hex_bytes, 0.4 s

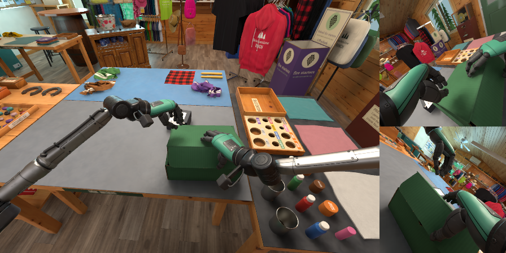R 77 452 361, -22 89 39, -44 -45 77, 96, tips 16 -8 123, 21 106 124, 4 107 126, -13 107 122, -28 104 102. L -47 382 437, 36 92 15, -64 36 -67, 6, tips 15 -36 124, 21 -57 125, 4 -57 125, -13 -58 122, -28 -60 109. Base. Head 6 40. Camera 616, 0 67 74, 100 0 0

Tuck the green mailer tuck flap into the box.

80080080080080080000080080080080080080080080080080080080080080080079956C9507F56D16D5F03800800800800800800800800800800800800800800800800800800800800
